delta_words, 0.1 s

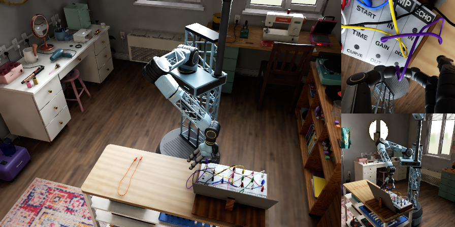R 220 1326 1127, -6 100 -1, -99 -6 -16, 5, tips 0 -16 157, 30 104 172, 0 12 159, -30 104 172. Base. Camera 1410, 0 63 77, 100 0 0

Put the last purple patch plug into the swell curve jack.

R right 8 up 8 near 1 cw 2 close 5t500519488i500496502m500471478r500496502 B500500500
